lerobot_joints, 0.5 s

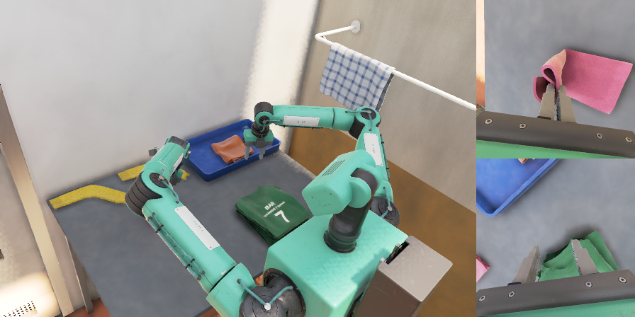R joints 112 48 -106 99 -80 85 -101, 616 -272 186, 9 0 -100, -50 -87 -5, 50. L joints 108 8 -122 67 -76 91 -126, 701 123 111, -2 42 -91, 6 -91 -42, 5. Torso joints 537. Base. Camera -193 639 1100, 56 -57 -61, -66 -75 9
{"right_j1.pos": 112.2, "right_j2.pos": 48.2, "right_j3.pos": -105.7, "right_j4.pos": 99.0, "right_j5.pos": -79.7, "right_j6.pos": 85.3, "right_j7.pos": -101.1, "right_grip.pos": 45, "left_j1.pos": 108.0, "left_j2.pos": 8.3, "left_j3.pos": -122.2, "left_j4.pos": 66.7, "left_j5.pos": -75.9, "left_j6.pos": 91.5, "left_j7.pos": -125.8, "left_grip.pos": 4, "t1.pos": 536.7, "forward.pos": 0.0, "left.pos": 0.0, "turn_left.pos": 0.0}

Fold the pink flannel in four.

{"right_j1.pos": 112.3, "right_j2.pos": 48.2, "right_j3.pos": -105.7, "right_j4.pos": 99.1, "right_j5.pos": -79.7, "right_j6.pos": 85.3, "right_j7.pos": -101.1, "right_grip.pos": 45, "left_j1.pos": 102.7, "left_j2.pos": -4.7, "left_j3.pos": -126.0, "left_j4.pos": 53.9, "left_j5.pos": -78.2, "left_j6.pos": 98.5, "left_j7.pos": -125.7, "left_grip.pos": 4, "t1.pos": 536.7, "forward.pos": -0.2, "left.pos": 0.2, "turn_left.pos": 0.0}
